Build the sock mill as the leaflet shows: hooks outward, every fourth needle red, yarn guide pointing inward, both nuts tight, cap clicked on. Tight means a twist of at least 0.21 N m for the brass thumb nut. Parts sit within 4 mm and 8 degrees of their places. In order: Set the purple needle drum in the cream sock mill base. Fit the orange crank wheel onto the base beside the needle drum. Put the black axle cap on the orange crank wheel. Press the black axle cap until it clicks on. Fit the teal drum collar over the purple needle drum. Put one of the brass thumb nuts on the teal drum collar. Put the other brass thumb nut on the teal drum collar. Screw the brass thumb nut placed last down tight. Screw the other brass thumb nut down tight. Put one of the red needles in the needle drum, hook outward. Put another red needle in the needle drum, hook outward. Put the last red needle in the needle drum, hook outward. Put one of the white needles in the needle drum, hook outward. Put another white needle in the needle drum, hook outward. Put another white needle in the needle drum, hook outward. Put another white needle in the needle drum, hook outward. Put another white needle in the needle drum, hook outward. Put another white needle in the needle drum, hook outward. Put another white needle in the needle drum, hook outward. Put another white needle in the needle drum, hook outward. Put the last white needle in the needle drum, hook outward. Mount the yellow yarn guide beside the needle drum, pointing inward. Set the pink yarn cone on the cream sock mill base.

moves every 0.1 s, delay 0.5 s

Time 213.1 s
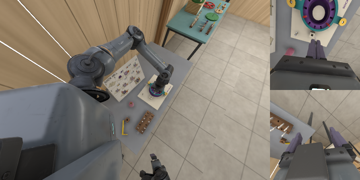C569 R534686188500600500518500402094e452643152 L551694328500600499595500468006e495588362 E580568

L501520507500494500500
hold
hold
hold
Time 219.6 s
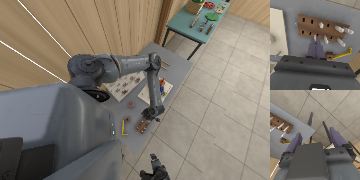C569 R534686188500600500518500402094e452643152 L528708269500600500444500417006e524600334 E580568

L535485551500489500500
L535485551501489500500
L535486551501490500500
L534490550500490500500
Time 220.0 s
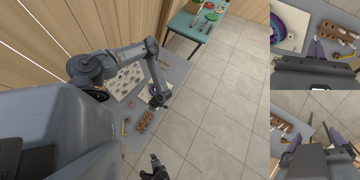C569 R534686188500600500518500402094e452643152 L543701292500600500457500410006e517589347 E580568

L533495548500490500500e502493500
L531505545501491500500e509499493
L528514539501492499500
L518525527500494500500
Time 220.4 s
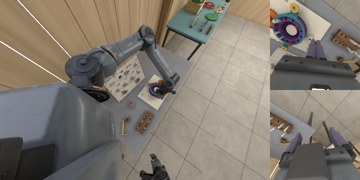C569 R534686188500600500518500402094e452643151 L558694315500600500473500404006e512583353 E580568

L510530515500497500500
L504521505
hold
hold
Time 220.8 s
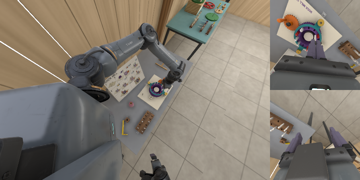C569 R534686188500600500518500402094e452643151 L572696335500600500487500401006e515583351 E580568

hold
hold
L500500500
L500502500
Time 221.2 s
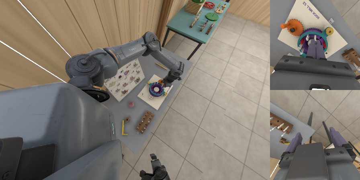C569 R534686188500600500518500402094e452643151 L575704339499600500489500401006e518588347 E580568

L500506499
L500509498
L500509499
L500511500
L500516500
L500519500
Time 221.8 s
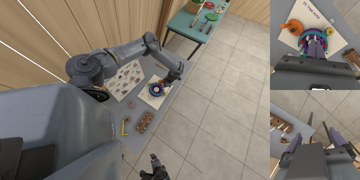C569 R534686188500600500518500402094e452643151 L575705339500600500489500401006e518589346 E580568

L500519500
L500514500
L500506500
L500501500
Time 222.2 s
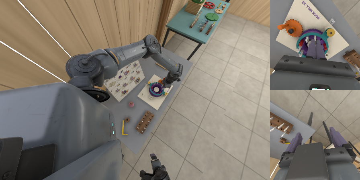C569 R534686188500600500518500402094e452643151 L575710338499600500489500401005e519592344 E580568

hold
hold
hold
hold
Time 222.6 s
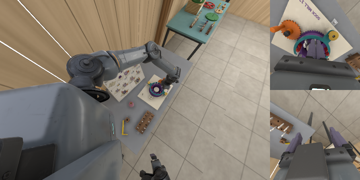C569 R534686188500600500518500402094e452643151 L575717338499600500489500401006e520596341 E580568

L500500500500500500510
L500500500500500500509
hold
hold
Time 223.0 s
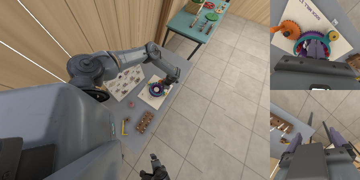C569 R534686188500600500518500402094e452643151 L575717338500600500489500401005e520596341 E580568

L500495500
L499482498
L495474490500502500500
L484481470500506500500
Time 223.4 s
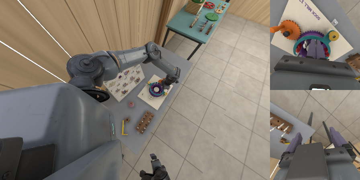C569 R534686188500600500518500402094e452643151 L575717338500600500489500401016e520596341 E580568

L474493451500509500500
L471499442500510500503
L471500442500510500500e504501496
L471501443500511501500
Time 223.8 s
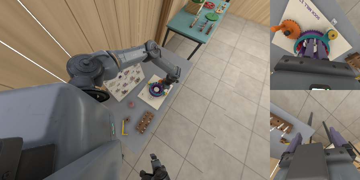C569 R534686188500600500518500402094e452643152 L574711337500600500489500401014e518592345 E580568

L471502442499511501500
L471502442499511500500
L471501442500511500500
L471501442500510500500
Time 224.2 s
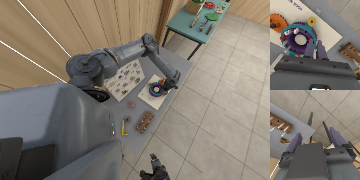C569 R534686188500600500518500402094e452643152 L564708316500600500476500403014e517590347 E580568

L471501442500510500500
L471502444500511500500e518513465
L475506450500510500500
L482513464500507500500
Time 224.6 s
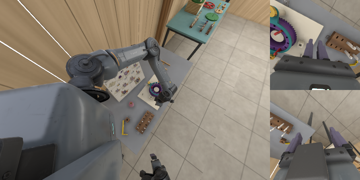C569 R534686188500600500518500402094e452643151 L551708290500600500459500409017e522595340 E580568

L488517478500504501500
L495511491
L499503498
hold
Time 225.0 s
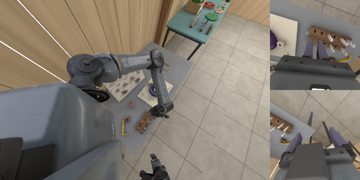C569 R534686188500600500518500402094e452643151 L538709265500600500445500417017e529601325 E580568

hold
L501506500499501499500
L501513500499502499500
L500515500
